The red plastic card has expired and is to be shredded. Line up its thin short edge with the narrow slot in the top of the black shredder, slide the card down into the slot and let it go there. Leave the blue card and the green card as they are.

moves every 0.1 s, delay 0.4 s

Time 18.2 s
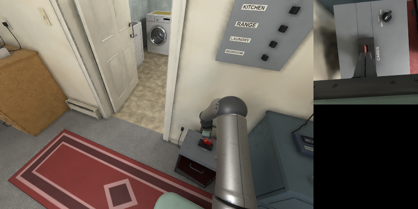C544 R598712368532593483453500412000e567584325 E525545

R500507501
R500505500
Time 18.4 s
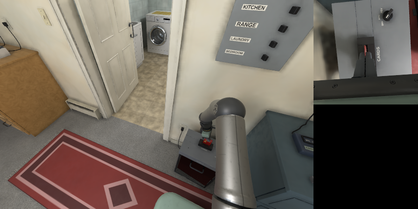C544 R598715368532593483453500412000e567586326 E525545

hold
hold
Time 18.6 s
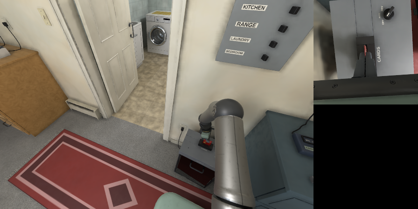C544 R598718367532593483453500412000e567589327 E525545

hold
R501500500500500500540
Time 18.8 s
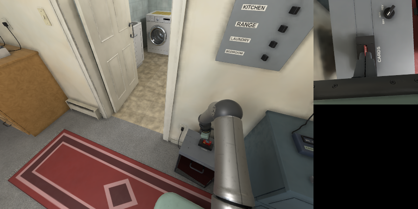C544 R598719368532593483453500412000e567590327 E525545

hold
hold
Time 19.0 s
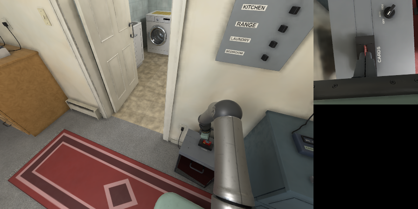C544 R598719367532593483453500412000e567591327 E525545

hold
R499499501
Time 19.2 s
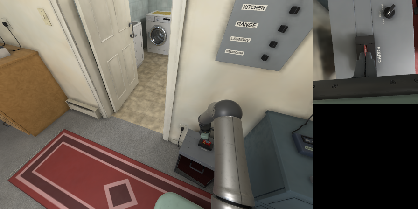C544 R598719367532593483453500412000e567590327 E525545

R497492502
R494484503500500500540
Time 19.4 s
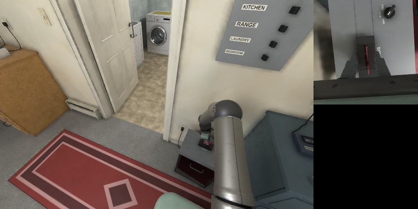C544 R598719367532593483453500412040e567591327 E525545

R491474503500500500540
R488466503500500500540
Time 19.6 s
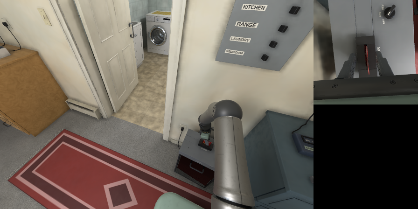C544 R598719367532593483453500412040e567591327 E525545

R485460499500500500540
R484459495500500500540
